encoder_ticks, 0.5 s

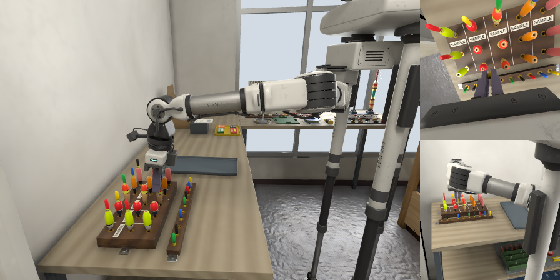R joints -63 100 100 76 79 73 -8, 824 269 117, 16 0 -99, -5 -100 0, 8. Torso joints 618. Base. Camera 657 866 457, 2 -95 -32, -100 -2 -2
1326,3189,3190,2911,2945,2884,1956,8,618,0,0,2048

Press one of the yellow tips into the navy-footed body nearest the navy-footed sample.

1443,3164,3189,2689,2935,2918,2056,0,618,0,0,2048
